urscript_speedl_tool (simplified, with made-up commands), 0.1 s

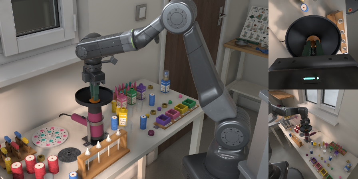R -149 614 1121, 0 100 0, 52 0 -85, 14. Base. Camera 831, 1 46 89, 100 -2 0

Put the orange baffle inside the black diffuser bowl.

speedl(in_tool([0.000, 0.000, 0.000, 0.00, 0.00, 0.00]), a=5)
rq_move(196)
set_base([0.000, 0.000, 0.00])
